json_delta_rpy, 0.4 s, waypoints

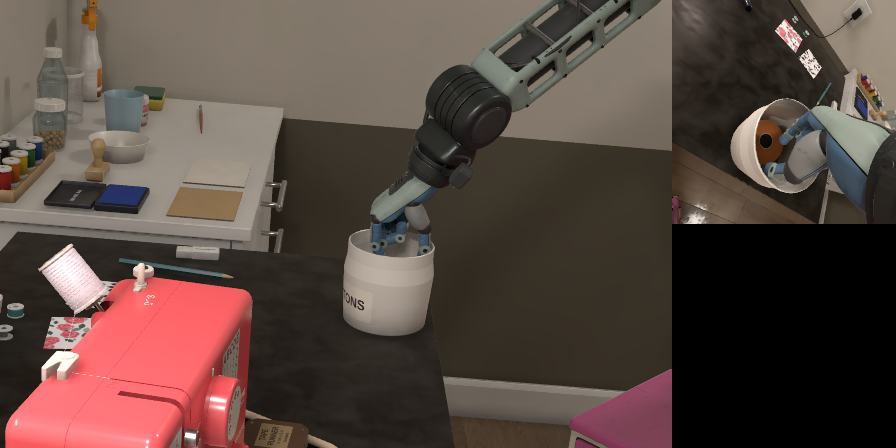R 544 432 87, -11 -23 -97, 75 62 -23, 19, tips 14 17 104, 13 60 105, 5 36 57, -8 34 49, -18 34 45. Camera -335 1463 578, 66 -68 -32, -69 -71 8

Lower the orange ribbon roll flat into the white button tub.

{"arm": {"position": {"x": -7.7, "y": -5.5, "z": 79.1}, "rotation": {"roll": -0.1, "pitch": 0.1, "yaw": 0.0}, "thumb": {"thumb_x": -0.1, "thumb_y": 0.6, "thumb_z": 0.2}, "index": {"index_x": 0.0, "index_y": -0.1, "index_z": 0.0}, "middle": {"middle_x": 0.0, "middle_y": 0.0, "middle_z": 4.3}, "ring": {"ring_x": -0.2, "ring_y": 0.7, "ring_z": 5.1}, "little": {"little_x": 0.5, "little_y": -0.8, "little_z": 2.8}}}
